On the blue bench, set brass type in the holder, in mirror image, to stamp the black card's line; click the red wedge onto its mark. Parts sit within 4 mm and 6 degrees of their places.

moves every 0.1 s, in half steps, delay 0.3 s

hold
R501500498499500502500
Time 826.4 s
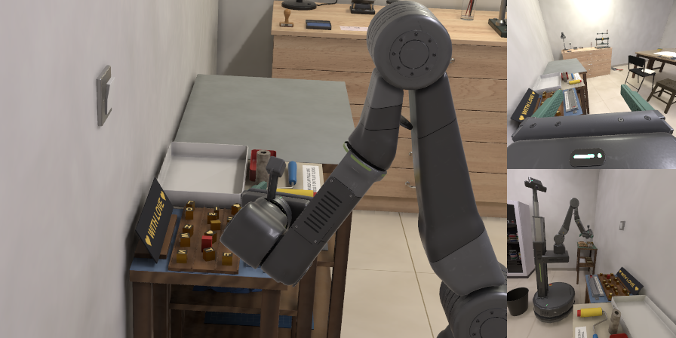C522 R525646586534512593594496466110e555563525

hold
R501502498497504507500
R501506496492508516500
R499510491486512527500
R497514486480516535500
R491516479475520544500
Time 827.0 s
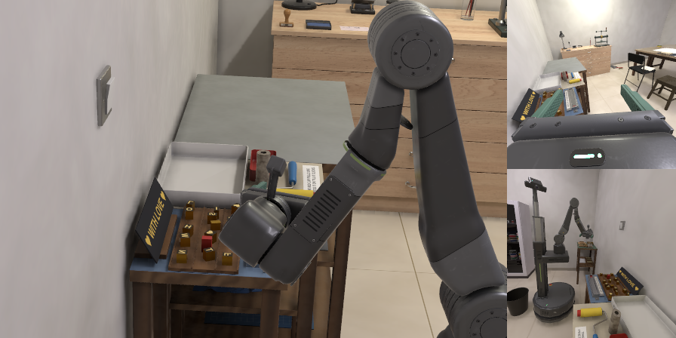C522 R525646586536517592593501463110e556562525

R483518472470522551500
R474516462467522554500
R466512455466522556500
R459506450466524556500
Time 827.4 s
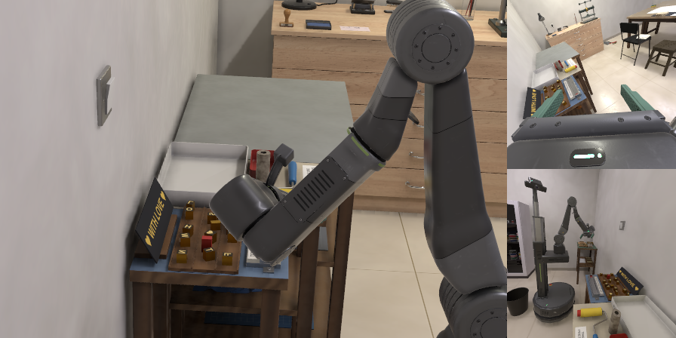C522 R523650581538544581583521449110e564560525

R452500446465524553500
R445490441463522552500
R441482435462520554500
R437470429461520554500
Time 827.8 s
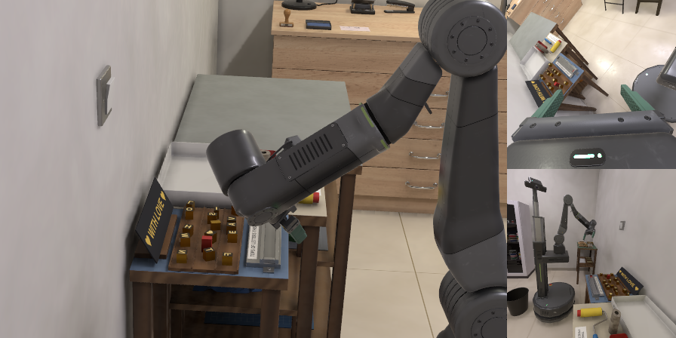C522 R514652571526576560560536429110e574557525

R434458426459520551500
R432446425459518551500
R433434423458518550500
R440426426457516546500
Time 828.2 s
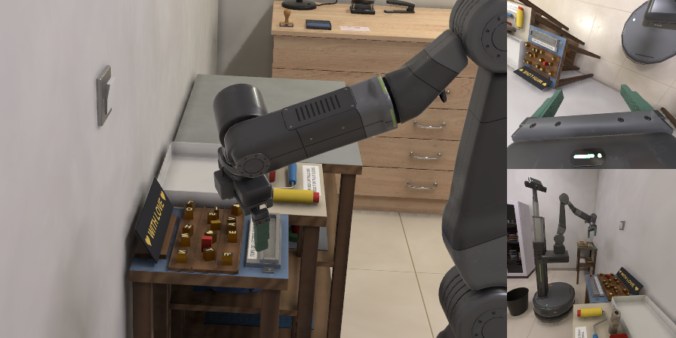C522 R500646556499594533534532411110e585556525

R447424431461514541500
R459432444468510533500
R471444457476506525500
R482464474484504515500
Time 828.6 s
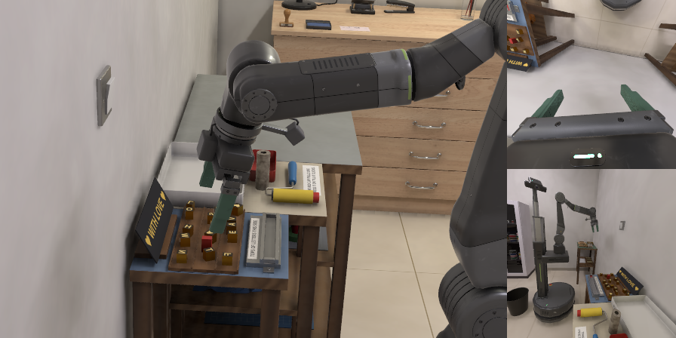C522 R487631540469595507514512402110e594555525

R492480486491502507500
R496492494497500503500
hold
hold
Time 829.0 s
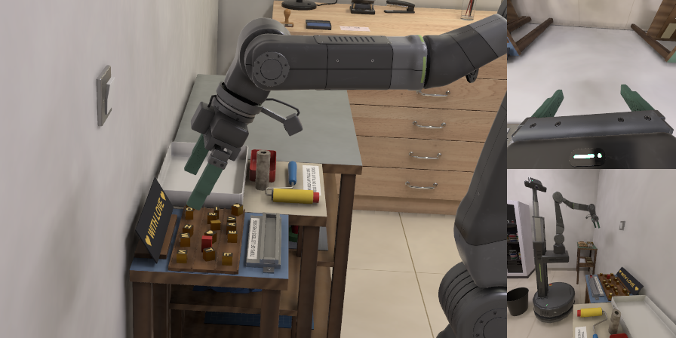C522 R482622534457590496510500401110e598555526

hold
B500498500
R502500501 B499492499
B497484497
B495475496
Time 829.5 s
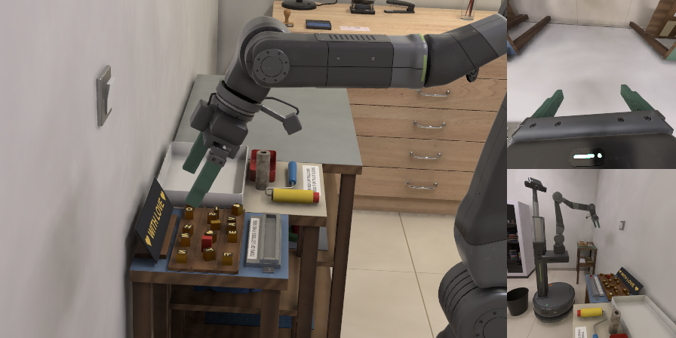C522 R482622534456590496510500401110e598555526

B494467495
B493460494
B492454493
B491448492
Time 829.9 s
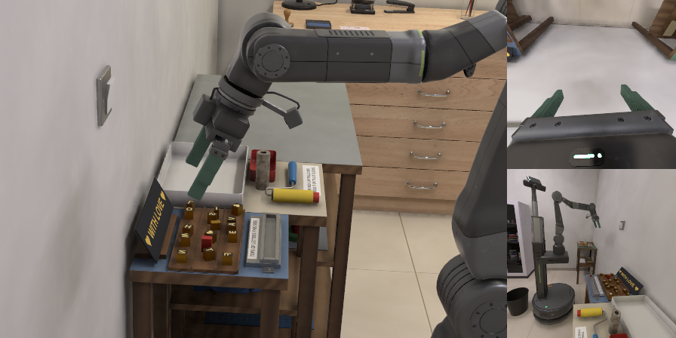C522 R483622545456590496509500400110e599555536

B490443491
B489438491
B488434490
B487432490
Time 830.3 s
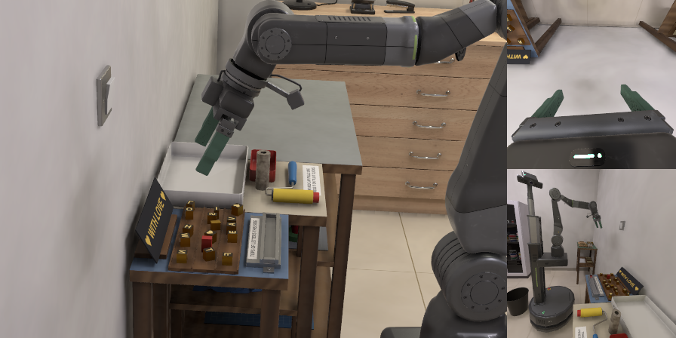C522 R485622570456590497507500400110e601555558

B487431489
B487430489
B487430489
B488431490
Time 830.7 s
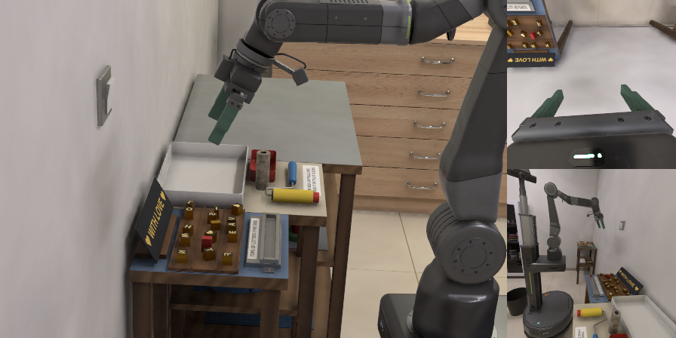C522 R489622604456590499504500400110e605555588

B488433490
B488436490
B489440491
B490445492
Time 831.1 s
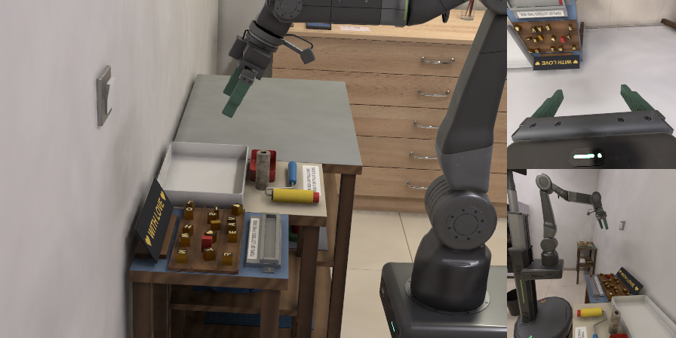C522 R494622638456590500501500400110e609555618

B491451493
B492457493
B494464494
B495472496
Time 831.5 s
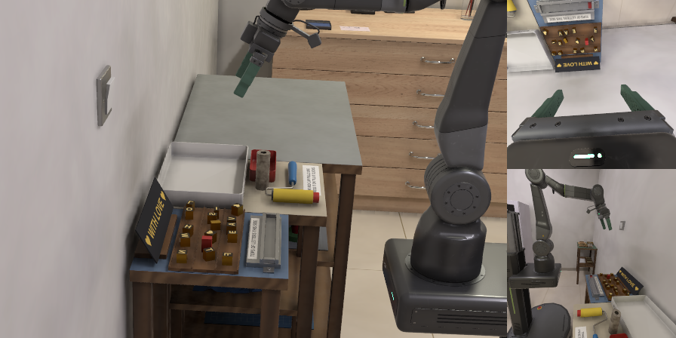C522 R499622665456590501498500400110e614555642

B497480497
B498487498
hold
hold
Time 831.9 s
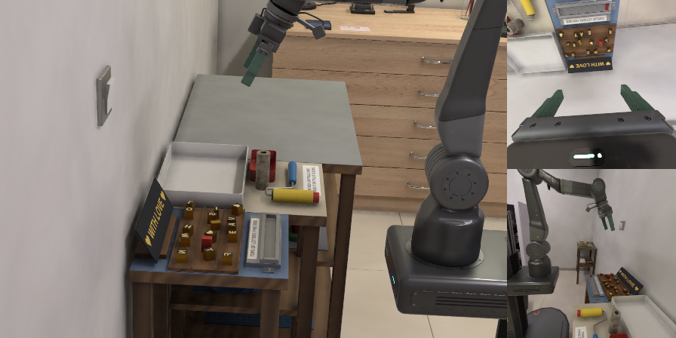C522 R502622680456590501497500400110e616555655

hold
hold
hold
hold
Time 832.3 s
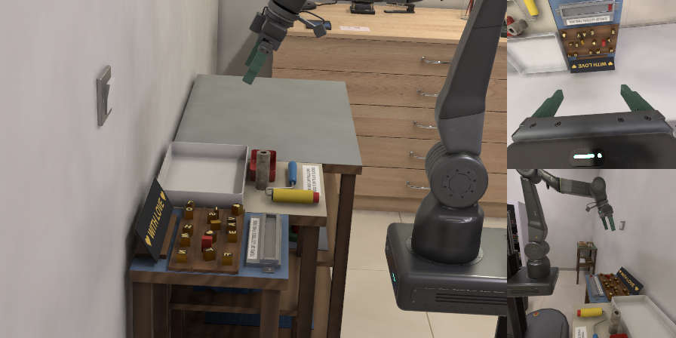C522 R502622681456590502497500400110e616555657

R500506500
R500514500e500514500
R501524498e500528500
R503532499e502538501
R500540500e500540500
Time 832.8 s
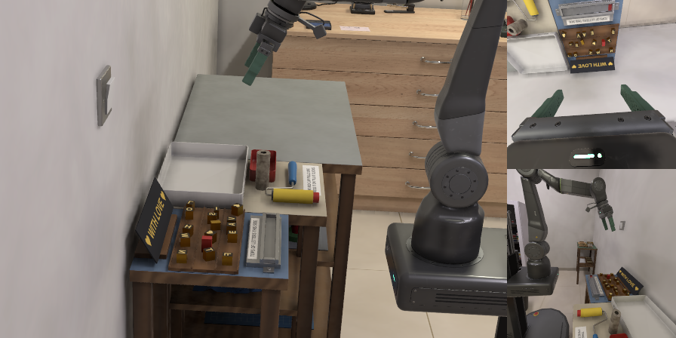C522 R502623681456590502497500400110e616556657

R500550500e498542499
R500552500e498542499
R503544499e500542500
R502540501e500542500
